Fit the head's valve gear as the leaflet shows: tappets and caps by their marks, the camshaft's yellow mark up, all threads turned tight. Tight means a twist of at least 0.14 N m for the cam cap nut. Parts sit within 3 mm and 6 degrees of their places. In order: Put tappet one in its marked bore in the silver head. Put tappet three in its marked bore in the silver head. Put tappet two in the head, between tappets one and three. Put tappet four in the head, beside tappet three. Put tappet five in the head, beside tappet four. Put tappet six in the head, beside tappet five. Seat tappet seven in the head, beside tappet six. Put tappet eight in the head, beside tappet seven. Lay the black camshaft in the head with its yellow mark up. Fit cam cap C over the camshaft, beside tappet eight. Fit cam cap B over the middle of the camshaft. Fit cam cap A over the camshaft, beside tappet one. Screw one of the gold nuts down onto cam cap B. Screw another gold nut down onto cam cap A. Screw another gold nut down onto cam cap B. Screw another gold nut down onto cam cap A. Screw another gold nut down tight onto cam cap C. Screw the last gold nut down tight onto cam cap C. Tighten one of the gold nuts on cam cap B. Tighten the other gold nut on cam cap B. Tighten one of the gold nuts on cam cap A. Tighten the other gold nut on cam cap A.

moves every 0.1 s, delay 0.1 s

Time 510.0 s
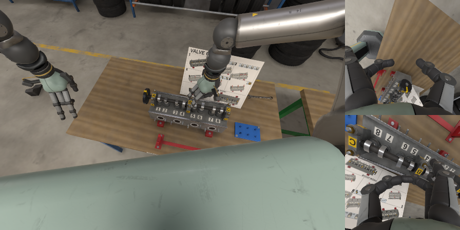C564 R537635343500600500404500470000t500491626i523566650m500504629r477566649e601534323 L393621333500600500481500598043t500537636i523398630m500476630r477398629e365527269

Ri500517493m500502500r500517493 Lt500492497
Rt500506496i500518492m500489492r500518492 Lt500493500
Rt500516489i500512494m500476479r500512494 Lt500494501
R499500498500498500500t500517487m500476477 Lt500498501m500501500
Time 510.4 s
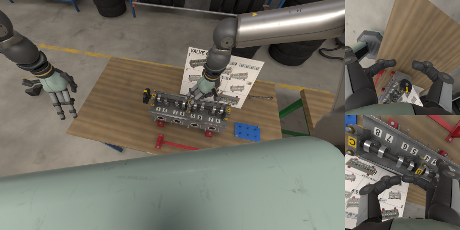C564 R537635343500600500404500470000t500489627i523581644m500505628r477581644e601534323 L393621333500600500481500598030t500528628i523398630m500480630r477398629e365527269

R494501497500491500500t500507494i500508495m500489489r500508495 Lt500498499i500502501m500504498r500502502
R487503496500482500500t500492501i500513491m500509500r500512492 Lt500499500i500500499m500500501r500499500
R480505494500474500500t500483503i500515489m500521504r500513491 Li500499499m500500501
R477506493500468501500t500483504m500521505r500511492 Lt500498500i500499500m500502500r500501501
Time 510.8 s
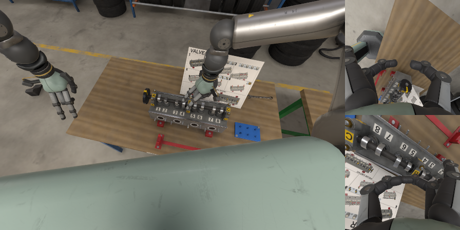C564 R534636342500600500410500457000t500490625i523592637m500504626r477591638e598534324 L393621333500600500481500598024t500524628i523400631m500482630r477398630e365527269

R476506493500467501500t500488503m500515504e475500511 Lt500498500i500499499m500499500r500501500
R478506494501470500500t500495501m500505501e476498510 Lt500497500r500501500
R485507495501479500500t500499501r500501499e483499507 Li500499499r500499499
R492506497500489501500t500501500m500499500 Li500498498
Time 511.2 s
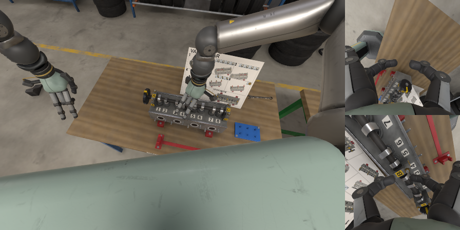C564 R524639340500600500439500421029t500476628i523602629m500523631r477602630e589534329 L393621333500600500481500598023t500523629i523400631m500482630r477399630e365527269

Rt500502501m500498500
R501501499500499500500 Li500496497
Rr500502498
Rt500501500m500499500 Li500497497
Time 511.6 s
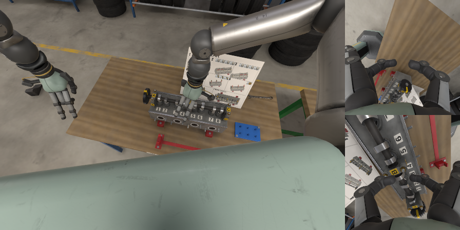C564 R522640339500600500448500415027t500477629i523602629m500522630r477601631e586534330 L393620333500600500481500598023t500521629i523400632m500481631r477398629e365527269

R501502499m500499500
R500509498t500499500r500502498
R499516498t500506497i500497503m500489495r500500499
R500518498t500502500i500501500m500498500r500502498
